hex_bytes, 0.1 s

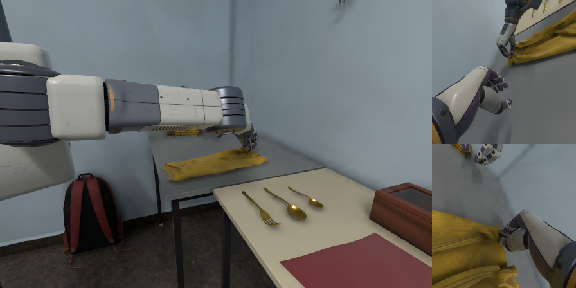R 142 328 957, 27 90 34, 7 -38 92, 0, tips 14 40 124, 20 52 126, 5 48 126, -13 47 121, -27 49 109. L -38 274 1094, 25 97 2, -87 21 45, 29, tips 15 -25 124, 21 -69 126, 4 -69 125, -13 -69 121, -27 -71 109. Camera 1142, 0 31 95, 100 0 0

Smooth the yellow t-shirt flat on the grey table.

80F81A80A8288037F7FF0800800800800800800800800800800800800800800800800800800800800800B1D800800800800800800800800800800800800800800800
